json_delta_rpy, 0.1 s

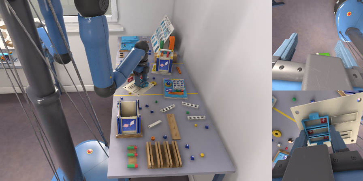R 393 -124 178, 1 1 -100, -99 -16 -1, 55. L 80 510 193, 0 0 -100, 0 -100 0, 94. Base. Camera -264 -845 846, 52 61 -60, 76 -65 0

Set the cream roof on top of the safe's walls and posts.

{"right": {"position": {"x": -26.6, "y": -12.1, "z": 2.4}, "rotation": {"roll": -0.1, "pitch": -0.1, "yaw": 7.0}, "grip": 0.47}}
